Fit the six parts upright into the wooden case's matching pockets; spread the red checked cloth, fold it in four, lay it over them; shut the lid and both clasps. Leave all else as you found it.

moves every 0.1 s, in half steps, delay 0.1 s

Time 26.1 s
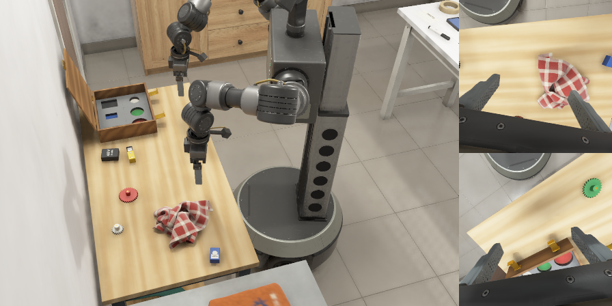C545 R458783627500600500497500400110e495682675 L479785520500600500497500400110e532696494

hold
R500496500 L500496500
R500486500e500486500 L500486500e500486500
R500472500e500472500 L500472500e500472500
R500458500e500458500 L500456500e500458500
R502448501e504452501 L502446501e501452503
R502442501e506448502 L499442502e503448503
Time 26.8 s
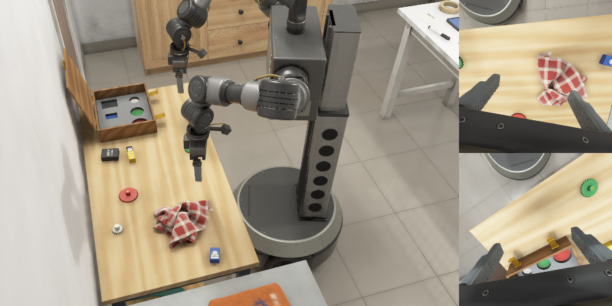C545 R458778627500600500497500400110e495678675 L479780520500600500497500400110e533691494

R500448500e502452501 L499448502e501452503
R500452500e500454500 L500454500e500454500
R499456502e498456499 L500456500e500454500
R499456502e500456500 L500456500e500454500
R500456500e500456500 L502456501e500456500
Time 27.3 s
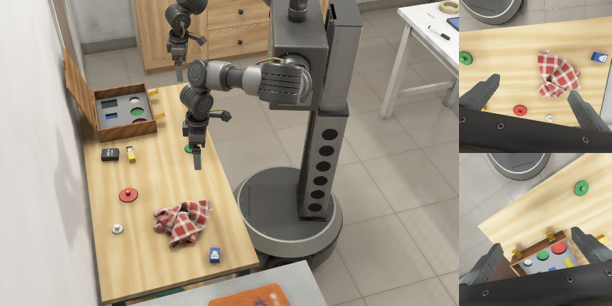C545 R458766627500600500497500400110e496666675 L479767520500600500497500400110e533679495

R502456501e500456500 L502456501e500456500
R502456501e500456500 L502454501e500456500
R500456500e500456500 L500456500e500456500
R500456500e500456500 L500456500e498456499
R500458500e498456499 L500458500e498456499
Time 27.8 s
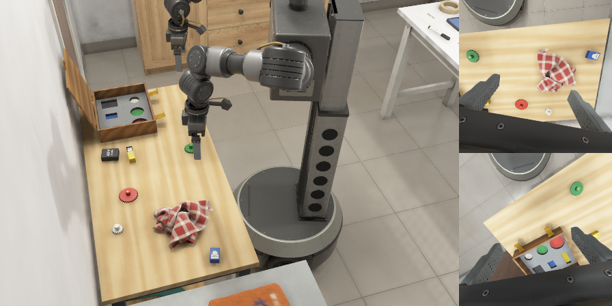C545 R458755627500600500497500400110e496655675 L479756520500600500497500400110e533668495

R500464500e496458499 L499462502e497458497
R500476500e494468498 L499476502e495470496
L500490500
hold
hold
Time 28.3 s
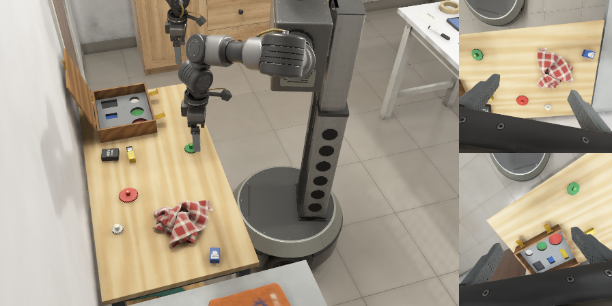C545 R458747627500600500497500400110e495647675 L479749520500600500497500400110e532660494

hold
R501496503
R501498503500502500500
R499498502500530500500
R500500500500570500500e472516521
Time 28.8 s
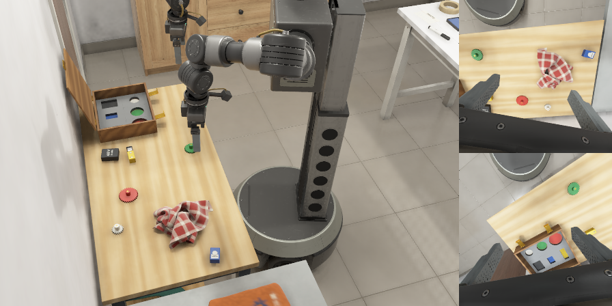C545 R458747627500600500497500400110e495647675 L479749520500600500497500400110e533660494

R500500500500600500500
R500500500500612500500
R499500502500610500500
R500498500500610500500
R502500501500610500500
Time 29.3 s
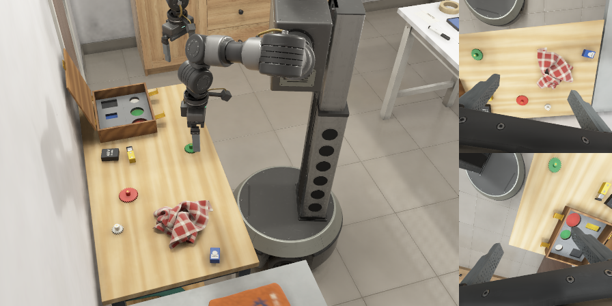C545 R457747627500600500428500431110e489651679 L479749520500600500497500400110e532660494

R500500500500612500500
R499500502500612500500
R499500502500610500460
R502514521499592502460
R504532552499566504460
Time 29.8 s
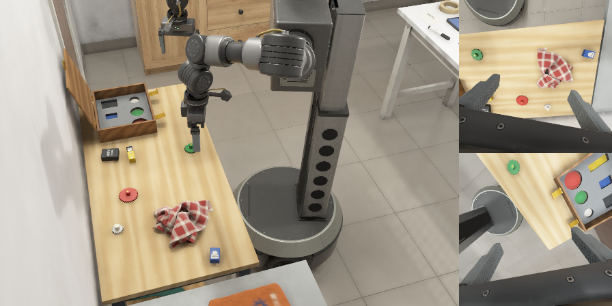C545 R457747627500600500402500518110e483656683 L479749520500600500497500400110e532660494

R505544575497548503500
R507548584497542503460e479520579
R506550586497540503469
R507550582497538503500
R506548580496538505500
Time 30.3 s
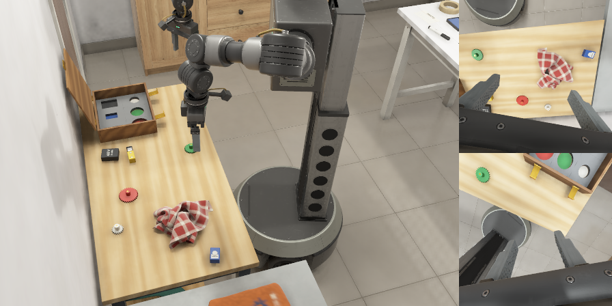C545 R459757644497600498420498560053e478662700 L479749520500600500497500400110e532660494

R506548580498540506500
R505548582499540504500
R505550582497540503500e496528566
R505550582497540503500
R507548582496540505500
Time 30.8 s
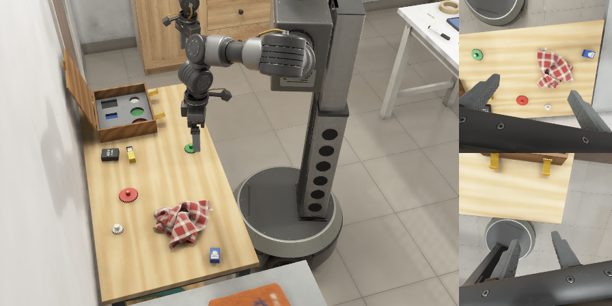C545 R460770663492600498445498583051e475669718 L479749520500600500497500400110e533660494

R507548582499540504500
R505548582499540504500
R505550582499540504500
R505550582496540505500
R507550582496540505500e517554579
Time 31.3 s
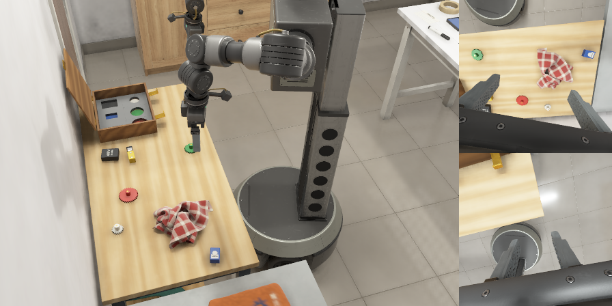C545 R462782683488599499476498597051e476679735 L479749520500600500497500400110e532660494

R507548582496540505500e522558581
R506534561499528504500e518544556
R503516530
hold
R499500497
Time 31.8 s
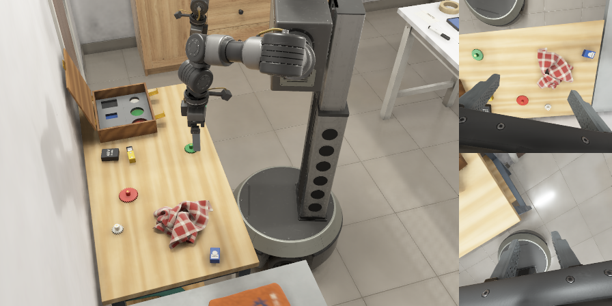C545 R464791699485599500503501600051e480689750 L479749521500600500497500400110e533660494

hold
hold
hold
L503500499502504501500
L505504491503508503500
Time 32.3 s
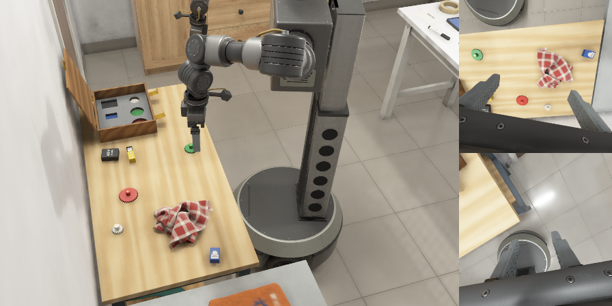C545 R463791699485599500502500600051e480690750 L479749520500600500497500400110e532660494

R501498498500502500500 L509508486505510504500
L511510485507514504500e526516483
L513512485507518504500e531518483
L513514485508522507500e535526477
L513520485510526507500e539538470
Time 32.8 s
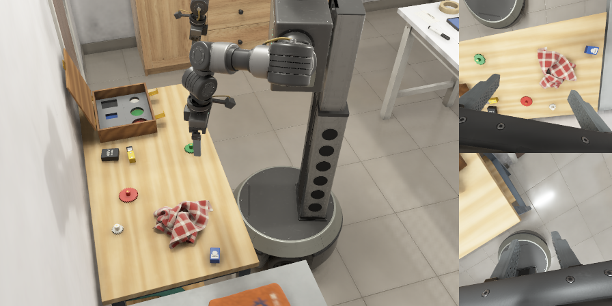C545 R463791699485599500503500600051e480689750 L481751517497600505487504401110e538664490

L514526488512530510500e539546469
L513534492513534511500e538554468
L511538497515540513500e538562468
L509542505516546516500e533570469
L505546516515550518500e525578468
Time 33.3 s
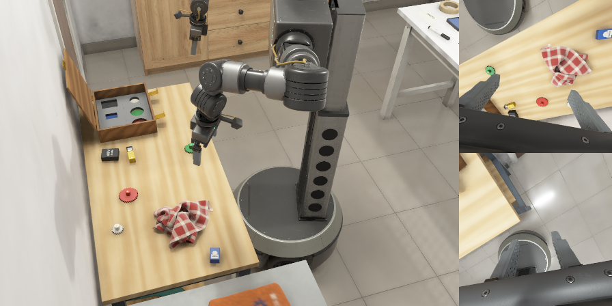C545 R463791699485599500503500600051e480689750 L484758515492598517460513409110e547676483

L500550527516556522500e518584470
L495554536515562524500e506586475
L489554549516566528500e496592480
L482550562513570531500e485596481
L479546573512574535500e470594488
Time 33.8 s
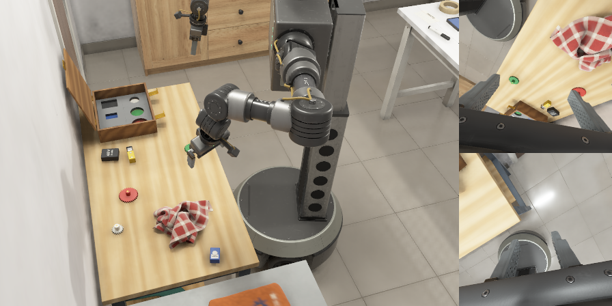C545 R463791699485599500503500600051e480689750 L484770522487592537420512442110e551697476

L475544584511580539500e456586494
L471538591510584541500e443580501
L470530595509588545500e433570506
L468524599506590548500e420560512
L470518600503590551500e412540518
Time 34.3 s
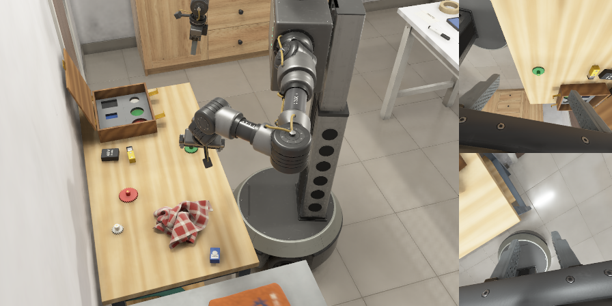C545 R463791699485599500503500600051e480689750 L478781543490584554402484507110e539718475

L473512598501592551500e408530525
L476506593498592552500e400514531
L478502588496592553500e400500535
L482500576494590553500e406482537
L485498567490590551500e409472542
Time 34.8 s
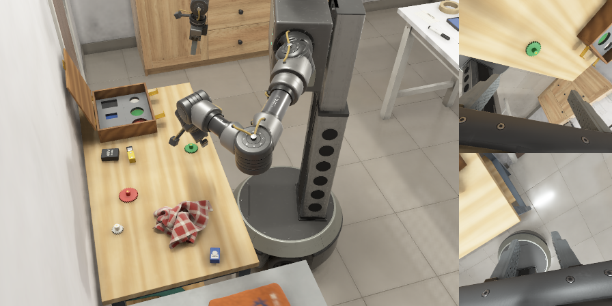C545 R463791699485599500503500600051e480689750 L471784566500581559450449570110e516724482

L487496555487588548500e414460546
L488494544485586548500e418448545
L486494529484582543500e432440550
L485492520483578541500e440434544
L485496508482572536500e451432547
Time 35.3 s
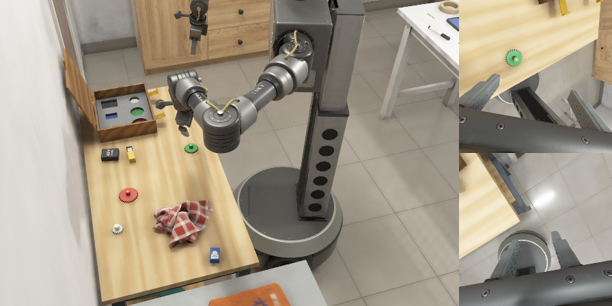C545 R463791699485599500503500600051e480689750 L468783579506588548532453582110e495714493

L485492501481568534500e459432544
L483492493478562529500e465434543
L483488488479556525500e472434541
L482490484481550521500e480440538
L483488482481544519500e485446533
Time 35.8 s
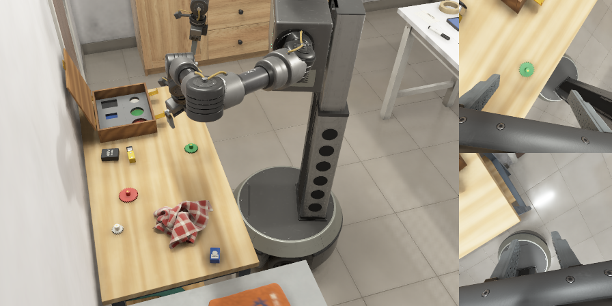C545 R463791699485599500503500600051e480689750 L464781579503595530582480554110e485697504

L485488482482536515500e488454530
L488488484486530512500e494458525
L490490486489522509500e498464520
L493494489491516508500e499472516
L496496492494510504500
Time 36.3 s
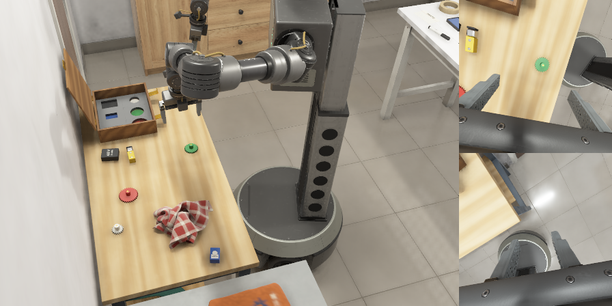C545 R463791699485599500503500600051e480689750 L460778575498598517596497529110e483686510

hold
L499498497498502499500
hold
hold
hold
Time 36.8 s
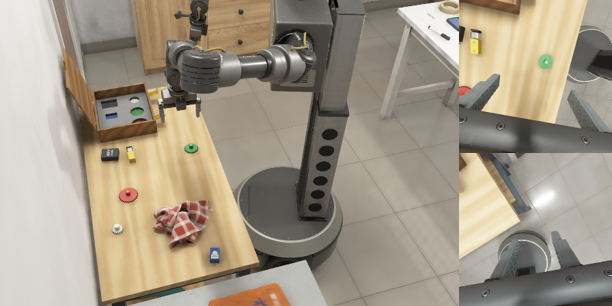C545 R463791699485599500503500600051e480689750 L460778574497599514597500524110e483684512

B500500501
B500500505
B500500513
B500500523
B500500532
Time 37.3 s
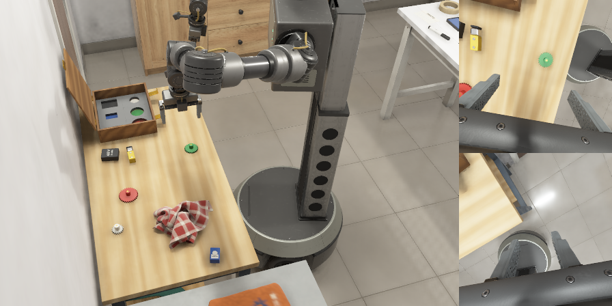C545 R462791697485599500501500600051e478689748 L461778572496599514597500526110e485684511

R499500496 L501502496 B500500539
B500500546
R501500498500498500500 L503500499 B500500554
B500500561
R501498498 B500500566
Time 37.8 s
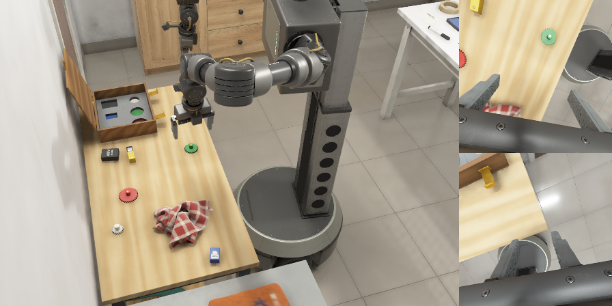C545 R453791677485599497484500599051e462690732 L473778554494599513591500542110e505684499

B500500572
L501500498 B500500575
B500500579
B500500583
B500500583
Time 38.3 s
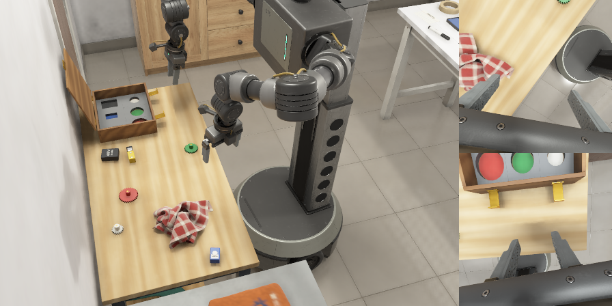C545 R445791643486599493457500590051e440689700 L498778530491599511576500565110e543684486

B500500584
R500500500 L502498501 B500500586
B500500585
B500500583
B500500581
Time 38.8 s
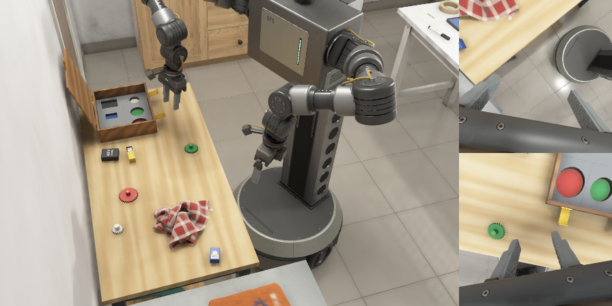C545 R448791604489599490432500573051e425689657 L534778512488599508553500585110e589684484

B500500577
L499500502 B500500571
B500500566
R499500502 B500500561
B500500556
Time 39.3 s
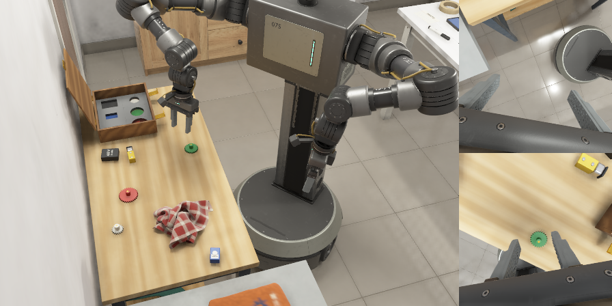C545 R460791572492599487415500552051e425689616 L567778507486599505528500596110e629684494

R499500502 B500500548
B500500540
L497500501 B500500532
B500500523
B500500515
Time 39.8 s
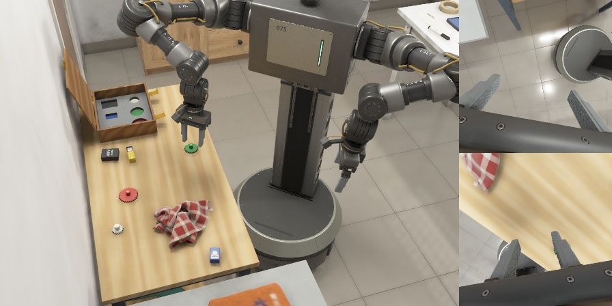C545 R471791556494599486408500539051e430690592 L586778507485599502513500599110e652684506

R497500503 L496498499 B500500507
hold
hold
R500500500500502500500
hold
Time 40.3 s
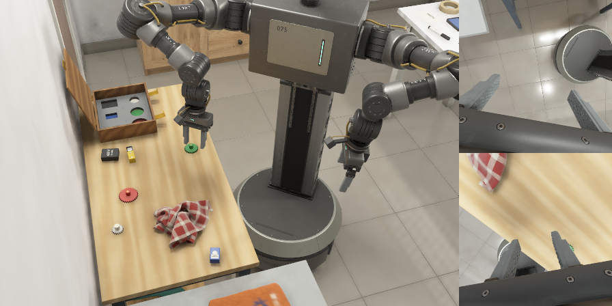C545 R472791555495599486407500537051e431690588 L588778508485599502511500599110e655684508

hold
hold
hold
R457504509498492499536e462522547
R417510517497486501500e429540591
R389514525496482501500
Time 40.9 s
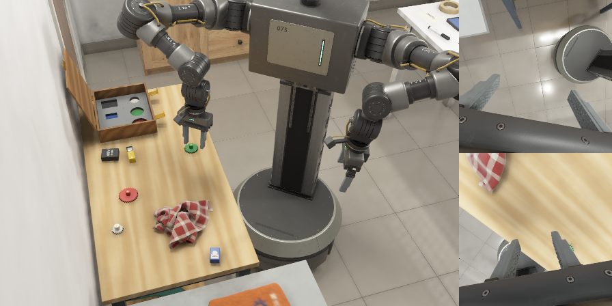C545 R470792555495599486407500536056e429691590 L589778507485599502511500599110e655684508

R386514527496482501500
R389512525496482501500e445544621
R392510522496482501500e457544614
R392512522497482501500
R390512523497482501500
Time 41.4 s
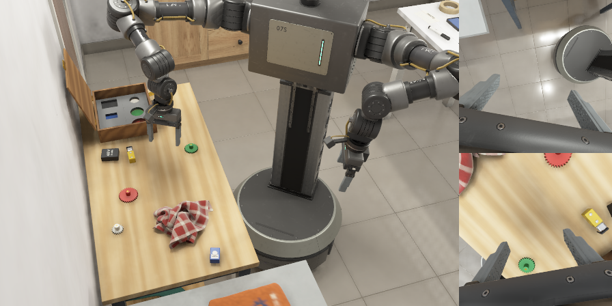C545 R443795561497598482402501521087e413702619 L588778508485599502511500599110e655684508

R390512523495482503500
R390512523495482503500
R392512524495482503500
R390512522496480501500
R392512522496480501500
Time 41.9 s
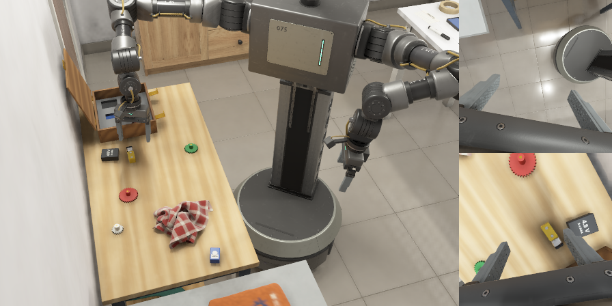C545 R416798567499598478400501506087e410708639 L588778508485599502511500599110e655684508

R394516523496482501500
R414522519497486503500
R436526515497490503500
R468518507499494502500
R489508503
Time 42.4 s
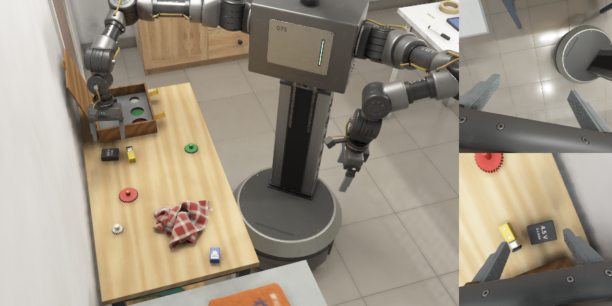C545 R393803572502597475400500492087e410711644 L588778508485599502511500599110e655684508

hold
hold
hold
hold
R501528498
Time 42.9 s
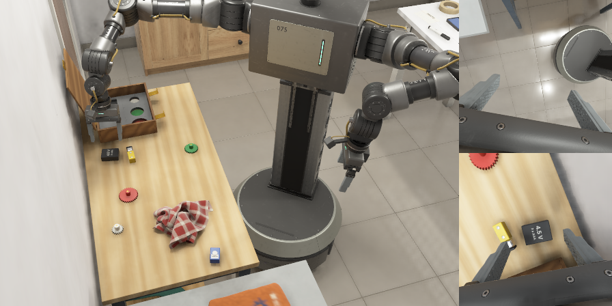C545 R392804573502597475400500491087e410712643 L588778508485599502511500599110e655684508

R501558498
R501574498
R501566498
R500552500
R499538502
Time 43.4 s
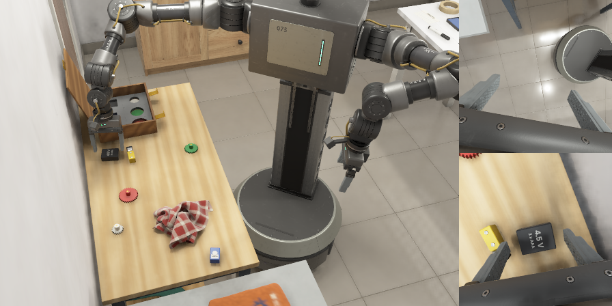C545 R392817572502597476400500491087e410716639 L588778508485599502511500599110e655684508

R502522501
hold
hold
R500498500500498500460
R500498500500498500460
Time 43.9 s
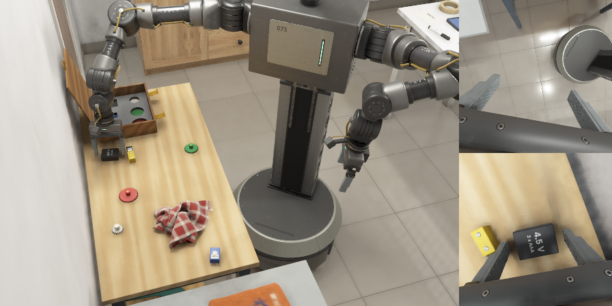C545 R392821572502597476400500491087e410719637 L588778508485599502511500599110e655684508

R500500500500500500460
R500500500500500500460
R500500500500500500460
R500500500500500500490
R500500500500500500490
R500500500500500500490
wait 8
R499462504
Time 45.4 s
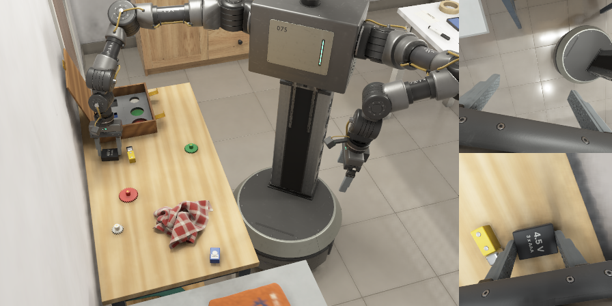C545 R392821572502597476400500491061e410719637 L588778508485599502511500599110e655684508

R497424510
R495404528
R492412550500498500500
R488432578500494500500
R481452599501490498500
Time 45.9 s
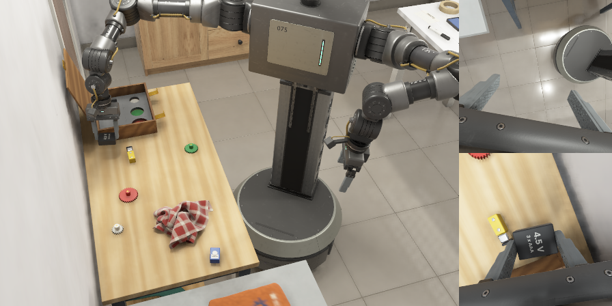C545 R391803579502597475401499490061e410713647 L588778508485599502511500599110e655684508

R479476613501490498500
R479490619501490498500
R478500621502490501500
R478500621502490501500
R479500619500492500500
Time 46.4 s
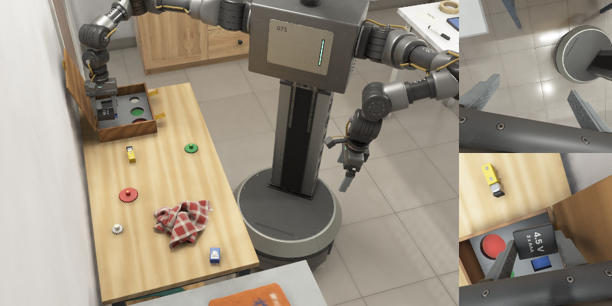C545 R386799607504597475402500481061e415717671 L588778508485599502511500599110e655684508

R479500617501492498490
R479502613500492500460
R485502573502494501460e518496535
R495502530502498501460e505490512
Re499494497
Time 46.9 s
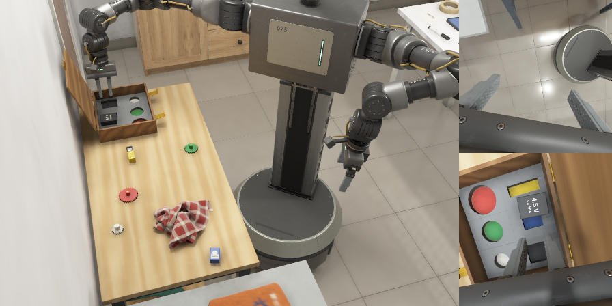C545 R381799631506597475403500475020e422720687 L588778508485599502511500599110e655684508

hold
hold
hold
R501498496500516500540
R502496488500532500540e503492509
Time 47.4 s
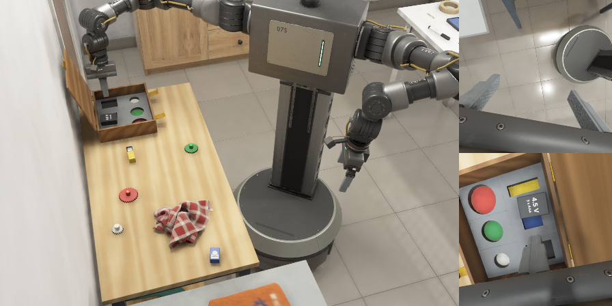C545 R381799631506597476403500476000e422720687 L588778508485599502511500599110e655684508

R501496484500540500540e504494508
R503496484500540500540
R501494484500542500540
R502496488500542500528
R502496486500542500500
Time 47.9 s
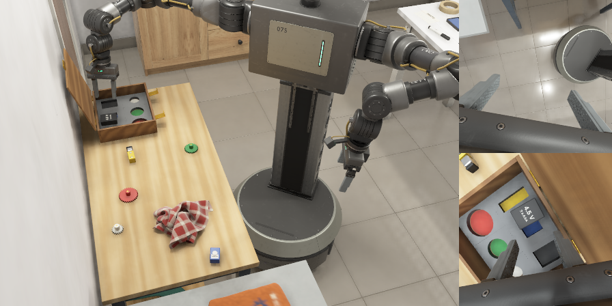C545 R382798627497597476401500510064e422719689 L588778508485599502511500599110e655684508

R502496486500540500500
R503494484500540500500
R500494485500540500500
R502496486500540500500
R502498488500542500500
